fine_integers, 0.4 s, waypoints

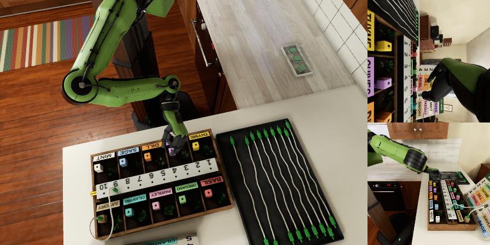R 325 -511 1123, -20 -75 -63, 93 -35 12, 16, tips 15 25 124, 15 69 126, 6 43 74, -10 40 66. Base. Camera 496 -751 1934, -18 39 -90, 93 36 -2
32496,-51105,112268,20206,13194,-8555,1554,1519,2518,12441,1513,6851,12564,620,4294,7385,-993,4045,6557,0,0,0

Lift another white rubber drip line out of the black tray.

32417,-51143,112254,20202,13176,-8548,1545,1505,2521,12436,1544,6818,12568,638,4327,7328,-995,4044,6565,-6,-1,1370
